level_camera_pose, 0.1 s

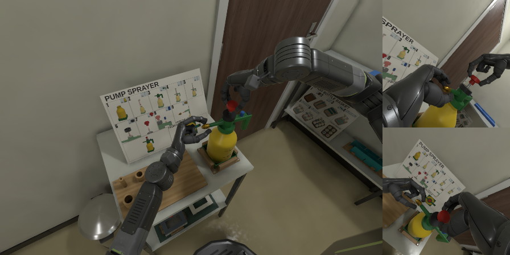R 147 398 440, 0 100 0, -64 0 77, 29, tips 16 24 124, 24 68 125, 6 67 125, -10 43 56, -22 42 51. L 64 478 409, 91 3 40, 38 27 -88, 22, tips 15 -28 125, 24 -66 125, 7 -66 125, -10 -41 65, -22 -40 57. Base. Camera 703, 3 76 64, 100 -3 0
R537599360500600500436500577029t500500500i500500500m500500500r500500500l500500500 L516620352591503540538527412022t500500500i500500500m500500500r500500500l500500500 B500500500

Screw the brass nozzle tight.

R537599360500600500436500577014t501513497i499493498m501494498 L516620352591504542542494409023l500500501
